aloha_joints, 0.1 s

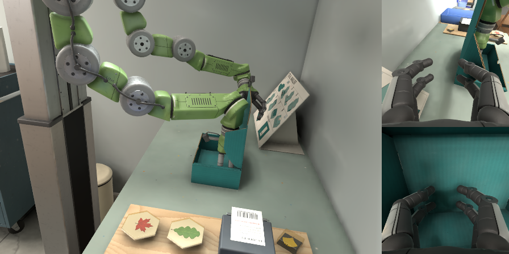R joints -24 3 42 44 37 -107 -31, 500 0 838, 1 5 -100, 2 100 5, 42, tips 19 -27 145, 18 31 146, -18 30 147, -18 -29 145. L joints 27 14 57 6 98 -115 22, 585 209 986, 23 -85 -47, -96 -27 1, 49, tips 19 32 147, 18 -33 147, -18 -33 147, -18 33 146. Torso joints 803. Base. Camera 469 -868 1381, -11 91 -41, 99 15 7
[0.466, 0.247, 0.994, 0.111, 1.716, -2.012, 0.388, 0.38, 0.019, 0.032, 0.147, 0.018, -0.033, 0.147, -0.018, -0.033, 0.147, -0.018, 0.033, 0.146, -0.413, 0.057, 0.727, 0.775, 0.639, -1.859, -0.549, 0.33, 0.019, -0.027, 0.145, 0.018, 0.031, 0.146, -0.018, 0.030, 0.147, -0.018, -0.029, 0.145, 0.803, 0.000, 0.000, 0.000]

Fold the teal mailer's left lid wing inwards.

[0.455, 0.318, 0.954, 0.052, 1.760, -2.165, 0.383, 0.40, 0.019, 0.034, 0.147, 0.018, -0.033, 0.147, -0.018, -0.033, 0.147, -0.018, 0.033, 0.146, -0.406, 0.059, 0.704, 0.771, 0.638, -1.826, -0.575, 0.37, 0.018, -0.032, 0.147, 0.018, 0.030, 0.146, -0.018, 0.031, 0.146, -0.018, -0.030, 0.146, 0.802, 0.000, 0.000, 0.000]
